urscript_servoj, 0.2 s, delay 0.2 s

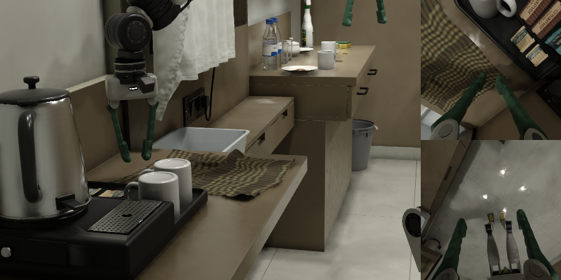R joints 160 -2 -109 94 -67 35 -172, 512 23 1010, 0 0 -100, 0 -100 0, 124. L joints 33 109 -84 59 -8 50 73, 116 953 817, -1 -1 -100, 22 98 -1, 24. Torso joints 336. Camera -1189 1466 1182, 86 -45 -24, -47 -88 -3
servoj([2.8000, -0.0413, -1.9024, 1.6424, -1.1616, 0.6021, -3.0096]) # right
rq_move(0) # right
servoj([0.5834, 1.8970, -1.4689, 1.0355, -0.1352, 0.8675, 1.2813]) # left
rq_move(206) # left
set_torso([0.336])

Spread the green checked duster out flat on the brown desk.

servoj([2.7998, -0.0407, -1.9028, 1.6422, -1.1617, 0.6032, -3.0105]) # right
servoj([0.3716, 1.7663, -1.2398, 0.7832, -0.1844, 0.9752, 1.2314]) # left
rq_move(200) # left
